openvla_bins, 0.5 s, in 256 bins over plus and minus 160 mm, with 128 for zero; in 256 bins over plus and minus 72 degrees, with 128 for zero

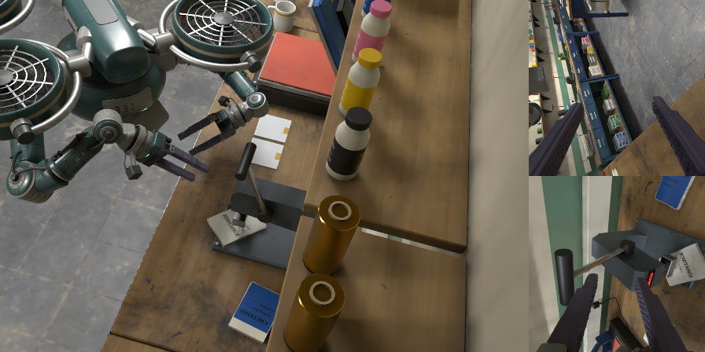R -156 -9 1268, 74 41 53, -66 36 66, 44. L -218 -91 1575, -87 49 -3, 23 46 86, 80. Camera 1366, 11 -61 -78

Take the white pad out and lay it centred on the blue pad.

100 152 200 124 140 110 139 129 123 121 128 128 128 255
